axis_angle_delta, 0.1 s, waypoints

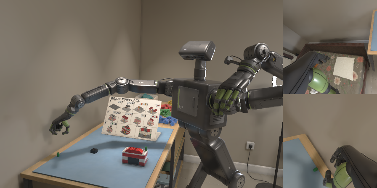R 700 -385 937, 0 0 -100, 93 -37 0, 12, tips 18 28 107, 17 66 108, 6 43 74, -10 40 66, -21 40 59. L 277 403 1228, 0 0 -100, -100 0 0, 96, tips 15 12 123, 21 -106 124, 4 -106 125, -13 -107 122, -28 -104 102. Base. Camera 909 902 1410, -49 -85 -18, -87 50 3

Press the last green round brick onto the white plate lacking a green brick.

right position: 1.5 -1.1 0.0; rotation: -0.13 0.00 -0.99 4.0; thumb: 0.0 0.0 0.0; index: 0.0 -0.1 0.0; middle: 0.0 0.0 0.0; ring: 0.0 0.0 0.0; little: 0.1 0.0 -0.1
left position: 0.0 0.0 0.0; rotation: 0.37 -0.93 -0.08 0.1
base: 0.0 0.0 0.0
